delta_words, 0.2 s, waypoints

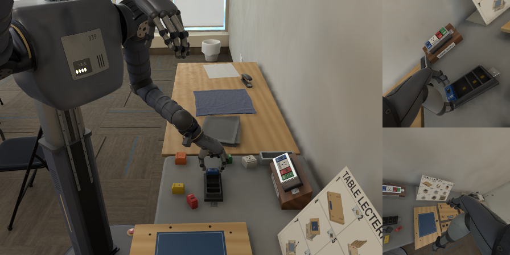R -64 206 732, 0 100 0, 79 0 -61, 96, tips 15 -12 123, 21 106 124, 4 106 125, -13 107 122, -28 104 102. L 62 721 946, 0 100 1, -100 0 2, 44, tips 15 -17 124, 24 -77 125, 6 -76 125, -10 -40 66, -21 -39 59. Base. Camera 1517, -1 50 87, 100 2 0

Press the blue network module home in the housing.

R down 1 L down 5 open 1t500501500i500500500m500500500r500500500l500500500 B500500500
